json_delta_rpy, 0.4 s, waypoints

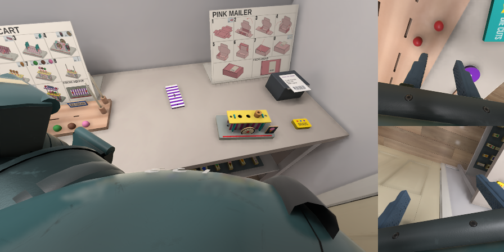R 331 -335 1143, 0 0 -100, 30 95 0, 110. L 44 698 890, -2 3 -100, -55 -83 -1, 44. Base. Head 31 53. Camera 93 38 1278, 52 31 -80, 51 -86 0

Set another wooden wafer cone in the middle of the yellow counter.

{"right": {"position": {"x": 0.1, "y": 0.2, "z": -0.6}, "rotation": {"roll": -0.1, "pitch": 0.0, "yaw": 0.0}}, "left": {"position": {"x": -59.6, "y": 80.9, "z": -10.0}, "rotation": {"roll": -1.0, "pitch": -1.0, "yaw": 3.4}}, "base": {"forward": 0.2, "left": -0.2, "turn_left": 0.0}, "head": {"pan": -0.1, "tilt": -0.1}}
